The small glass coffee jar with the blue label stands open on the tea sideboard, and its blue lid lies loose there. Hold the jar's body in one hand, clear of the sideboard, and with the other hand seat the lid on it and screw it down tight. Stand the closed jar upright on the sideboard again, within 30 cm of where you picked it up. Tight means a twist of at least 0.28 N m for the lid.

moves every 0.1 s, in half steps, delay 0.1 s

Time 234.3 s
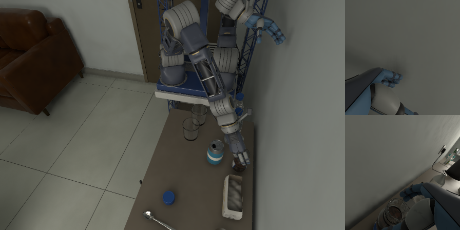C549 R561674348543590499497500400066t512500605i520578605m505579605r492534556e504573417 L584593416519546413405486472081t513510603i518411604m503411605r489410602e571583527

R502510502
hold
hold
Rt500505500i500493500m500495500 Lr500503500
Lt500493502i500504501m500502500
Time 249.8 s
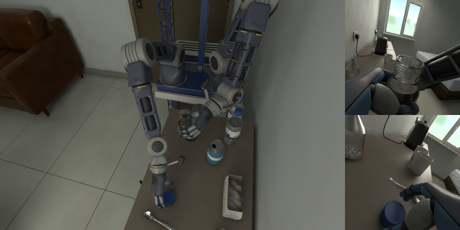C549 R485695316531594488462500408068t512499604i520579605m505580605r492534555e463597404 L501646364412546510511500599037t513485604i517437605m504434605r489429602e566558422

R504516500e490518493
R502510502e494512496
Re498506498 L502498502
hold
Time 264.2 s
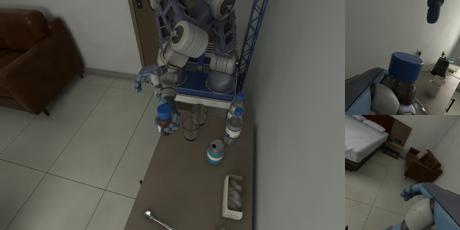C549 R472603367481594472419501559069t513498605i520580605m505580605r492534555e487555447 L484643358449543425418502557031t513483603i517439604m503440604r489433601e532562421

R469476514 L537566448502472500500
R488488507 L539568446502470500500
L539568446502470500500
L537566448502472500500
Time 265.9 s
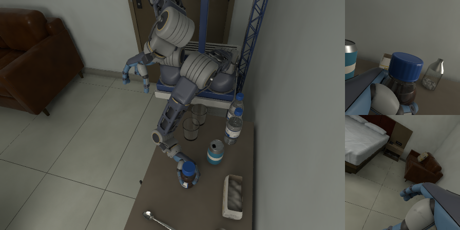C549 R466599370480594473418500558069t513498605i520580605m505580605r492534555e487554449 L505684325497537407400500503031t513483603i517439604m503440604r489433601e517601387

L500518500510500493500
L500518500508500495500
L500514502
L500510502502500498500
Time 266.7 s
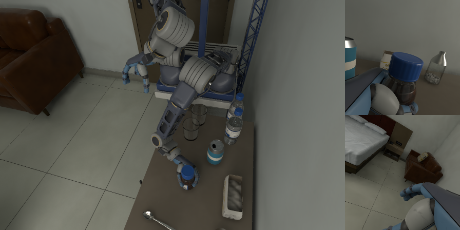C549 R466599369481594473418500558069t513498605i520580605m505580605r492534555e487554449 L505690325499543410400505503031t513483603i517439604m503440604r489433601e516604386

L500498502t502476494i500512498m501504499r500505499
Lt501492499i500504500m500501500r500502500
Lt500501500i500499500m500499500r500499500
Lt500502500i500497500m499497500r500497500
Lt500503500i500496500m500495500r500495500
Lt500516501i500483501m500484501r500487500
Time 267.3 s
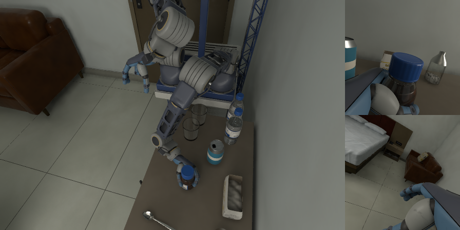C549 R466599370481594473418500558069t513498605i520580605m505580605r492534555e487554449 L505690325499543410400505503038t512487603i517436604m503438604r489431601e516604386

Lt501526499i500473499m500475501r500482501
Li500476498m500478501r500486501
Lt500511499i500491499
Lt500502500i500499500r500496500
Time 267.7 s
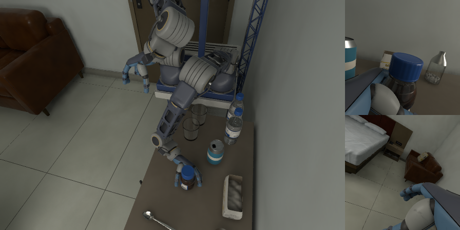C549 R466599370481594473418500558069t513498605i520580605m505580605r492534555e487554449 L505690325499543410400505503081t513511603i517409603m503413606r489413603e516604386

Li500502501
hold
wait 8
L502496502
hold
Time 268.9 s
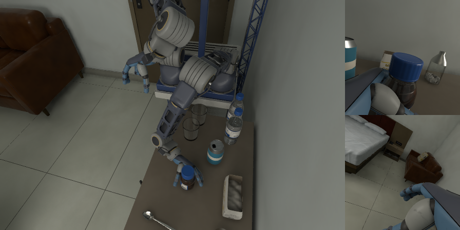C549 R466599369481594473418500558069t513498605i520580605m505580605r492534555e487554449 L505690325499543410400505503081t513511603i517411604m503411606r489410602e516604386

L500496504
L501490514
L502480528
L501470542
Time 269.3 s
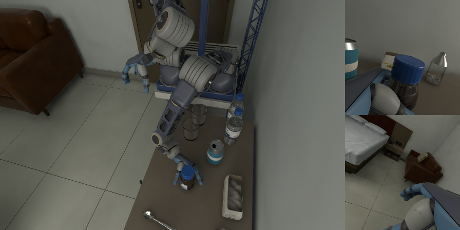C549 R466599369481594473418500558069t513498605i520580605m505580605r492534555e487554449 L505688328499543410400505503081t513511603i517411604m503411606r489410602e516602387

L501460550
L503452552
L501442552e514448527
L501430548
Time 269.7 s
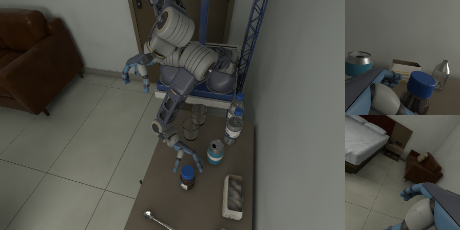C549 R466599370481594473418500558069t513498605i520580605m505580605r492534555e487554449 L505678339499543410400505503081t513511603i517411604m503411606r489410602e518591393

L502422540
L502428532
L502444526
L501468514
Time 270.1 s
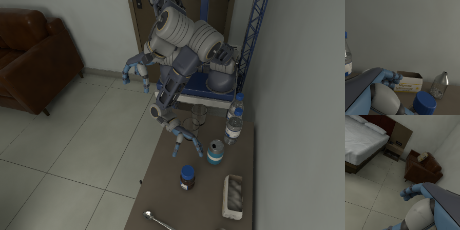C549 R466599370481594473418500558069t513498605i520580605m505580605r492534555e487554449 L506664346499543410400505503081t513511603i517411604m503411606r489410602e522579401

hold
L500498502
hold
hold
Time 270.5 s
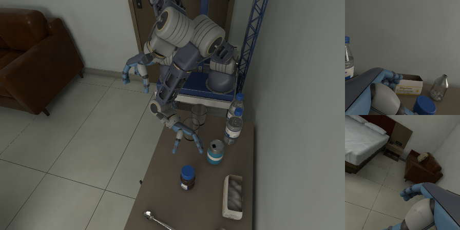C549 R466599369481594473418500558069t513498605i520580605m505580605r492534555e487554449 L506662346499543410400505503081t513511603i517411604m503411606r489410602e522579402

hold
hold
hold
hold
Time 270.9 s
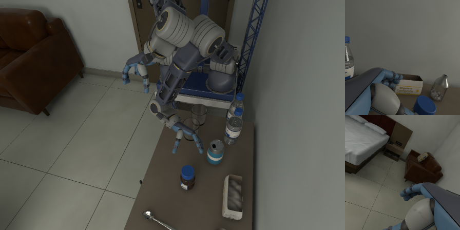C549 R466599370481594473418500558069t513498605i520580605m505580605r492534555e487554449 L506662346499543410400505503081t513511603i517411604m503411606r489410602e522579402

hold
hold
hold
hold
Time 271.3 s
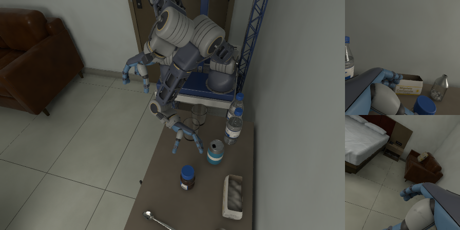C549 R466599370481594473418500558069t513498605i520580605m505580605r492534555e487554449 L506662346499543410400505503081t513511603i517411604m503411606r489410602e522579402

done
